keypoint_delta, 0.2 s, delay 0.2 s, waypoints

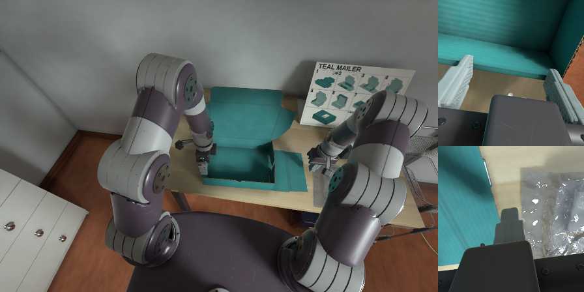R 402 753 383, -1 100 1, 100 1 -9, 0. L -57 703 391, -1 100 0, -9 0 -100, 93. Base. Camera 1531, 0 83 55, 100 0 0

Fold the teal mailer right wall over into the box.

R499522500501501500501500501 L498508498501501500502497509 B500501500
